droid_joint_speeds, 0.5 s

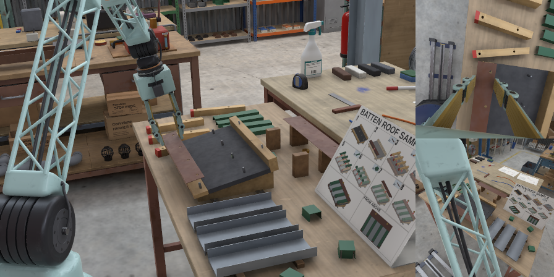R joints -18 40 92 -14 44 -17, 865 207 105, 13 -13 -98, 68 -71 19, 56. Torso joints 34. Base. Camera -602 -782 816, 80 46 -38, 47 -88 -6

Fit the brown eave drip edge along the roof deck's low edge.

[0.01, 0.03, 0.00, 0.01, -0.03, 0.00, 0.73, 0.000, 0.000, 0.000, 0.000]
